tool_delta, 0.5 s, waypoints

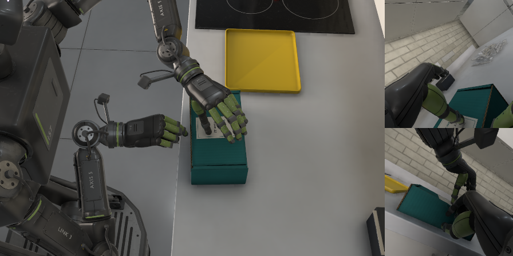R -29 979 683, 76 64 11, 65 -76 -6, 7, tips 15 31 124, 15 62 125, 6 44 74, -10 40 66, -21 39 60. L 67 899 633, 38 76 -53, -44 65 62, 96, tips 15 12 123, 21 -104 125, 4 -106 125, -13 -107 121, -28 -102 104. Base. Camera 1023, 0 81 59, 100 0 0

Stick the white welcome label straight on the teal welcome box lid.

R500500500500500500501t500500500i500500500m500500501r501500500l500500500 L494496481500500500500t501502500i500498500m500500500r500500501l499497498 B500500500
